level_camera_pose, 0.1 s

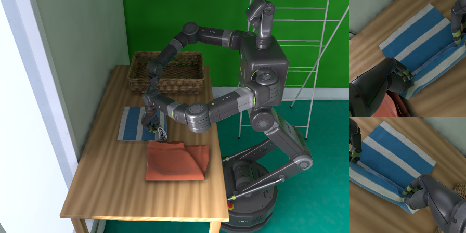R -101 1023 1397, 51 85 -12, -86 50 -6, 2, tips 14 36 125, 22 53 126, 4 54 125, -13 49 122, -27 49 109. L -99 1023 1203, 51 85 9, 86 -50 -10, 4, tips 18 -34 125, 23 -53 126, 4 -53 126, -13 -47 122, -28 -49 109. Base. Camera 1080, 0 62 78, 100 0 0
R475756599551585488414550494002t500500500i500500500m500500500r500500500l500500500 L475756551551585509586450490004t500500500i500500500m500500500r500500500l500500500 B500500500

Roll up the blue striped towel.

R472757599555583489416554494001t505534484i497481491m501490495r500498499 L472757551556583509583445491000t502463483i497517492m501510495
